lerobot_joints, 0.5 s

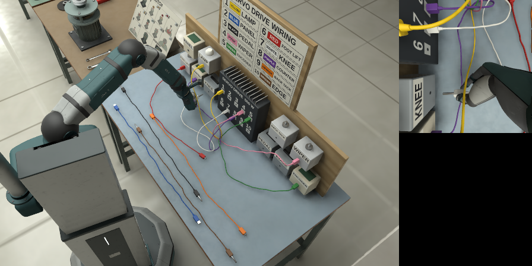R joints 64 66 85 8 145, 345 -580 854, 63 -52 -57, -58 17 -79, 4, tips 15 32 125, 17 59 126, 6 45 63. Torso joints 766. Base. Camera -750 -156 2158, 55 -23 -80, -38 -93 0
{"j1.pos": 64.5, "j2.pos": 66.0, "j3.pos": 85.0, "j4.pos": 8.3, "j5.pos": 145.4, "grip.pos": 5, "thumb_x.pos": 15.3, "thumb_y.pos": 32.5, "thumb_z.pos": 124.7, "index_x.pos": 17.1, "index_y.pos": 58.5, "index_z.pos": 125.7, "middle_x.pos": 6.5, "middle_y.pos": 45.1, "middle_z.pos": 62.9, "t1.pos": 766.4, "forward.pos": 0.0, "left.pos": 0.0, "turn_left.pos": 0.0}

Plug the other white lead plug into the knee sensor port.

{"j1.pos": 64.8, "j2.pos": 66.8, "j3.pos": 83.0, "j4.pos": 9.5, "j5.pos": 145.1, "grip.pos": 0, "thumb_x.pos": 16.2, "thumb_y.pos": 41.5, "thumb_z.pos": 122.7, "index_x.pos": 17.1, "index_y.pos": 50.5, "index_z.pos": 123.7, "middle_x.pos": 6.5, "middle_y.pos": 45.2, "middle_z.pos": 62.9, "t1.pos": 766.4, "forward.pos": 0.1, "left.pos": 0.0, "turn_left.pos": 0.0}
